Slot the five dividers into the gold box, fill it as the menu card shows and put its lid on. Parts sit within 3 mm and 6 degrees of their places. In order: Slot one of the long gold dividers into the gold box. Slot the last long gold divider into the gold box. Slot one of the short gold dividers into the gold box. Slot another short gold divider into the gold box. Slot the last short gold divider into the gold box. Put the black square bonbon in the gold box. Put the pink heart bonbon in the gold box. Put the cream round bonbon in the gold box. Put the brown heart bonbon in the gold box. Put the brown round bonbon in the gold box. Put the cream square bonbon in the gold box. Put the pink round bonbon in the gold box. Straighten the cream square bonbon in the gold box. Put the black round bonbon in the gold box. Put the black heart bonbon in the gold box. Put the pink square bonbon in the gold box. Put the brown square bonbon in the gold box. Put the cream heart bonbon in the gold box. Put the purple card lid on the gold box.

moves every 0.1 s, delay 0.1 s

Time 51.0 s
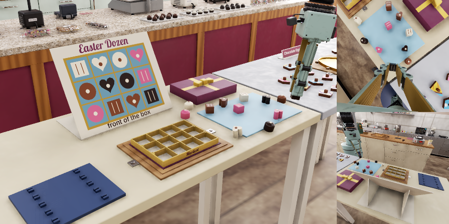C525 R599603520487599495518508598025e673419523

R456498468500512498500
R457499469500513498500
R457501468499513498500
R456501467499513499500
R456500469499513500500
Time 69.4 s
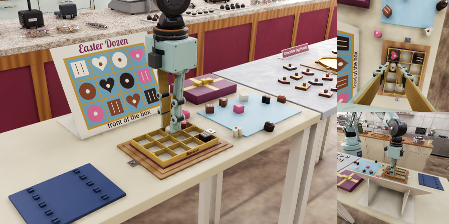C525 R500611476500600500561500421029e607479496

R500493500
R502487502500499500506
R511484513500494500500
R521487525500489500500
R529491534500480500500
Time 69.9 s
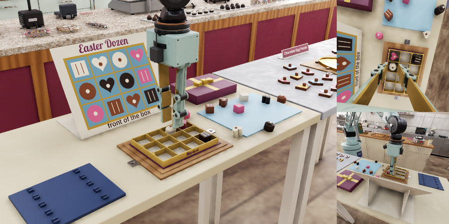C525 R503606480500600500566500425039e611472500

R532497538500473500500
R533500539500470499500
R533499539501469498500
R533499538501469498500
R533499539501469499500
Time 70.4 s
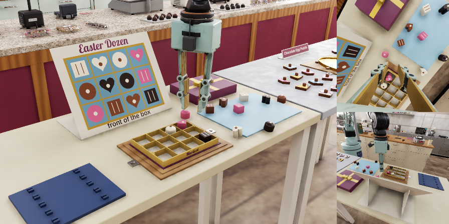C525 R521605500499600499595501468039e623456511

R533500539501470499500
R533500538501470498500
R531500537501472498500
R529500534501476498500
R523502528501484498500
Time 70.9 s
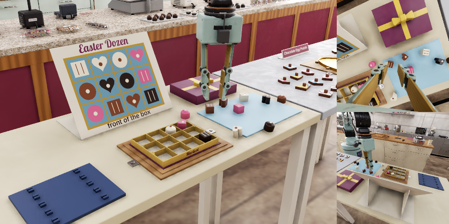C525 R539605521499600499597502523039e633446523

R518504521502491498500
R511505513
R505506506501499499500
R501505502
hold
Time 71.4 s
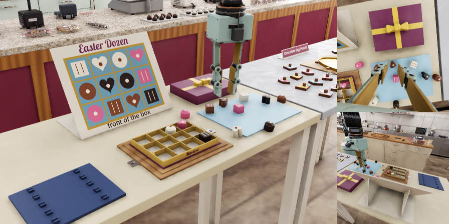C525 R546607529500600499593501536039e634444526

hold
hold
R500506501
R500512501500501500500
R500513500
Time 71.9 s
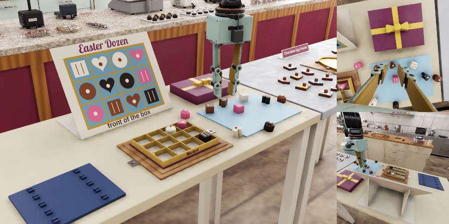C525 R546609529500600500594500535039e633446526

R500510500
hold
hold
R500500500
hold
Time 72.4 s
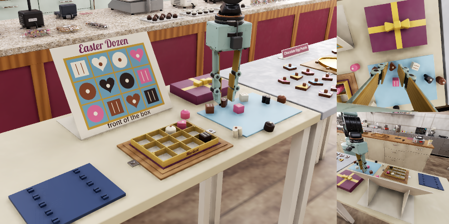C525 R546613529500600500594500535039e632447526

hold
hold
R500500500500500500487
hold
hold
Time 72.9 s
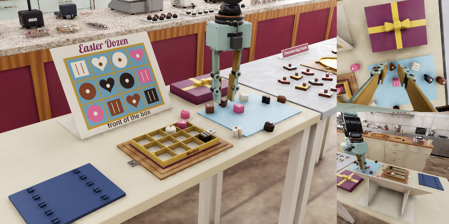C525 R546613529500600500594500535034e631447526

hold
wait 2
R500497500
R500492500
R498484495500501500500
R494477487500504500500
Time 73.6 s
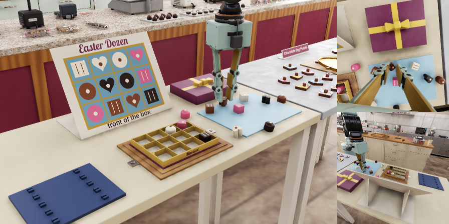C525 R546610529500600500594500534026e633445525

R489477474500510500500
R484486462500518500500
R480495455500524499500
R479499453500527499500
R479500453500527500500
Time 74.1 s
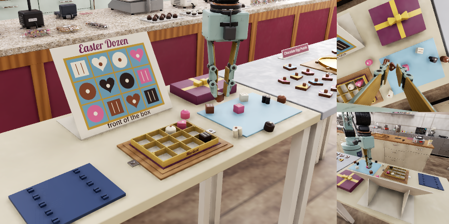C525 R538602511501600500600499505026e631448514

R480501453499527501500
R480501453499527501500
R480500453499527501500
R479501452499527501500
R480501453499527501500
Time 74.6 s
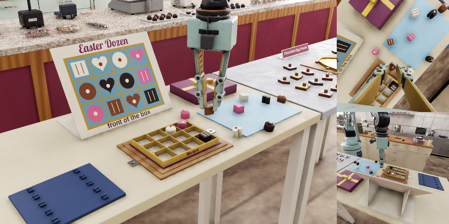C525 R527602486501600501589499454026e624456500

R481501455499525501500
R481500457499523502500
R483501463499517502500
R487502470499510501500
R490503479498504501500
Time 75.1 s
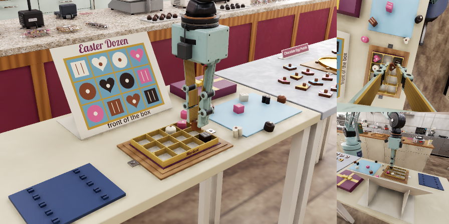C525 R517602463501600501563500423026e618466488

R495504487498501501500
R497504494
hold
hold
hold
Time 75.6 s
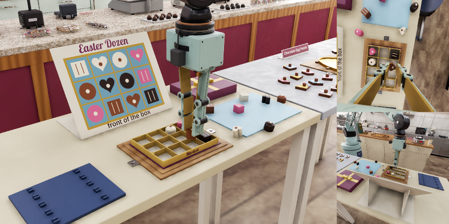C525 R514604458500600500561500421026e617468487

hold
hold
R500504500
R500509500
R500514500
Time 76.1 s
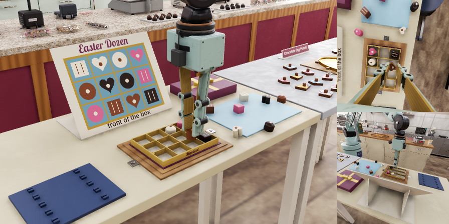C525 R514606458500600500562500421026e616469487

R500515500
R500513500
R500509500
hold
hold
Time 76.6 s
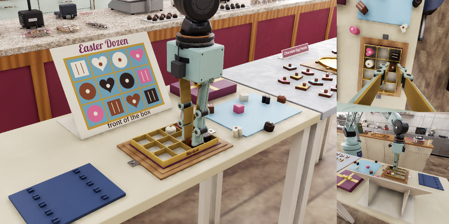C525 R514611458500600500562500421026e615471486

hold
R500500500500500500503
hold
R500496500
R500489500
R507485507500500500513
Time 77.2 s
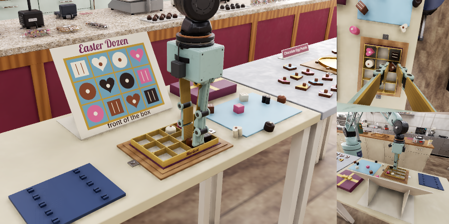C525 R514610458500600500562500421029e615470486

R520486519
R531490530500498500500
R535494534500497500500
R537499535500497499500
R537500536501497499500
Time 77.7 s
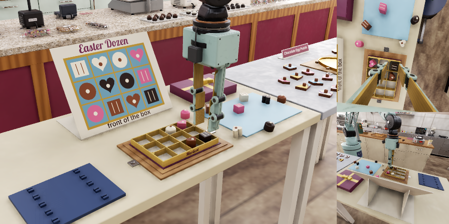C525 R528605471499600499564500423043e627454495

R537499537501496499500
R537499536501496498500
R537500537501496498500
R537500536501496498500
R537499536501496498500
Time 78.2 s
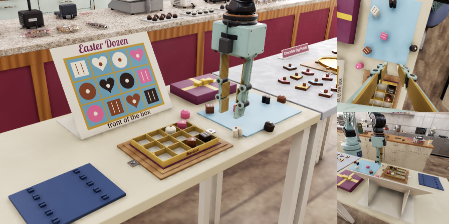C525 R548605491498600499569501428043e639441506

R537500536501496498500
R537500537501496498500
R537500537501496498500
R537500536501496498500
R537500536502496498500
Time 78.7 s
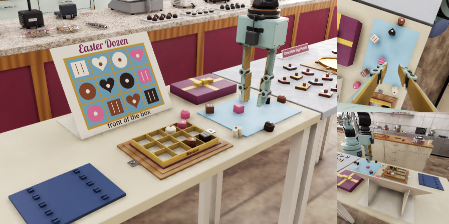C525 R569605510498600498575500433042e650432517

R537499536502496498500
R537500536501496498500
R535500536501497498500
R533500534501498498500
R529502529502498498500
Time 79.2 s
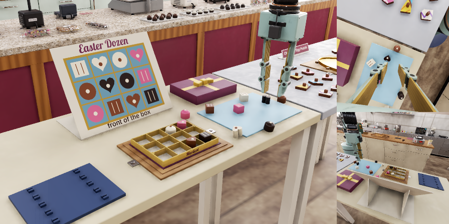C525 R589605530498600498579500439043e662425528

R524505523
R515508515
R507509508
R502507502
hold
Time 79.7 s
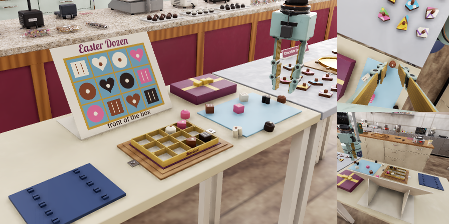C525 R598608539500600499580500440043e662425531

hold
R499500500500500500500
hold
hold
R499507501
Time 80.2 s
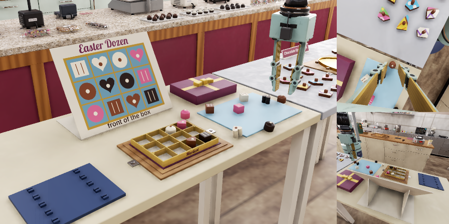C525 R598608539500600500580500440043e662425531

R499513501
R499515501
R500511500
R500506500
hold
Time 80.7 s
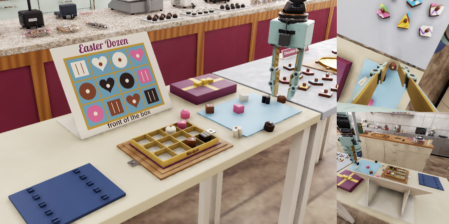C525 R598614539500600500580500440043e657428532

hold
hold
R500500500500500500486
hold
hold
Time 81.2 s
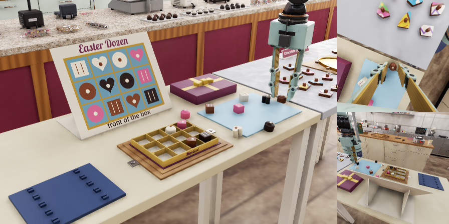C525 R598614539500600500580500440029e657428532

hold
R500499500
R500494500
R499488499
R492479494500499500500
R483474487500497500500
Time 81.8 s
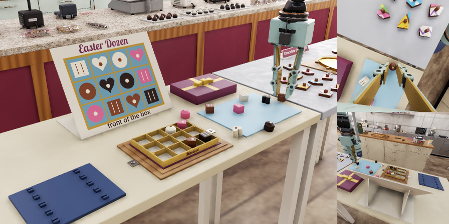C525 R597611539500600500580500440029e661426531

R472479477500494500500
R463487471500490500500
R459495467500487500500
R458499466499484500500
R458501466499483500500
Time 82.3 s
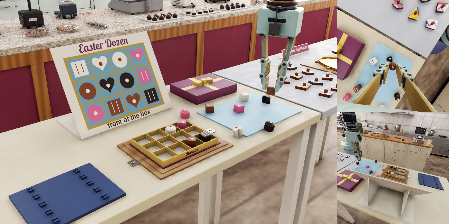C525 R580602525501600501589500454029e655429522

R458501467499483501500
R458501467499484502500
R459501467499484502500
R458501467499483502500
R458501467498483502500
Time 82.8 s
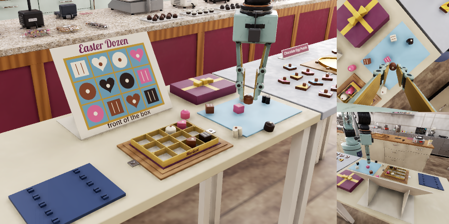C525 R557602507501600501599499484029e641439512

R458502467498483501500
R459501467499483501500
R458501466499484502500
R458501466499484502500
R458501467499483502500
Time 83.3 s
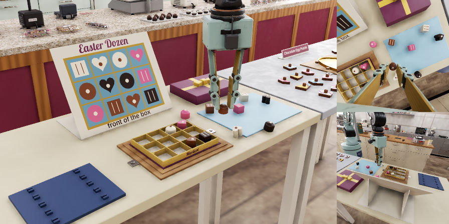C525 R535602489502600501599498516029e628452502

R459502467499483502500
R459501467498484502500
R458501467498484502500
R458501467499484502500
R458502467499484502500
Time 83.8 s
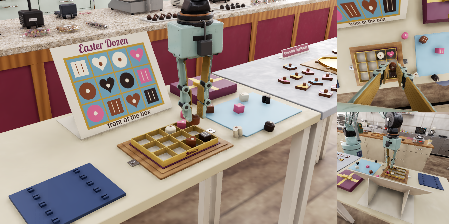C525 R512602471502600501589498545029e614470493

R459502468499487502500
R462502471499491503500
R468503475499494503500
R475504480
R483505487
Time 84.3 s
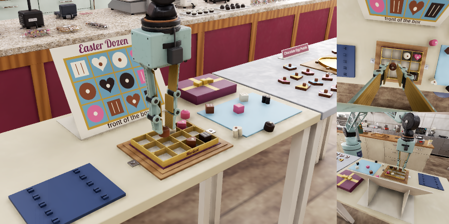C525 R493602456502600501579498561029e602492484

R490505494
R496503498
R499501500499500501500
hold
hold
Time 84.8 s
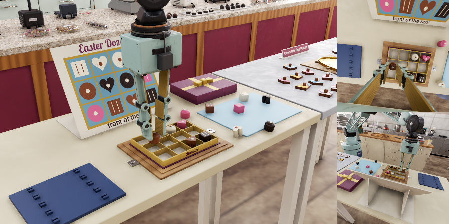C525 R489604453500600500579500561029e601495483

hold
R500504499
R500509499
R500514500
R500515500
